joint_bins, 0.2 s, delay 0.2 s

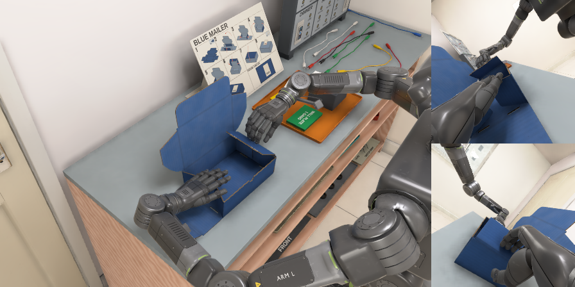R joints 67 47 -71 93 134 -46 -69, 484 -67 92, 5 54 -84, 8 83 54, 48, tips 15 15 124, 21 77 125, 4 80 125, -12 80 122, -27 82 109. L joints 50 38 -38 64 117 -90 -83, 487 194 12, -13 -47 -87, 7 87 -48, 29, tips 55 -105 73, 27 -143 97, 4 -154 102, -18 -145 97, -41 -122 86. Torso joints 251. Base. Camera 28 738 952, 45 -56 -69, -78 -63 0

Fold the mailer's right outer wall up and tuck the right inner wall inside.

128 128 128 128 128 128 128 136 128 128 128 128 127 128 128 128 128 128 128 128 128 128 128 128 128 128 128 128 128 128 82 129 129 128 128 128 128 128 128 128 128 128 128 129 128 128 128 128 128 128
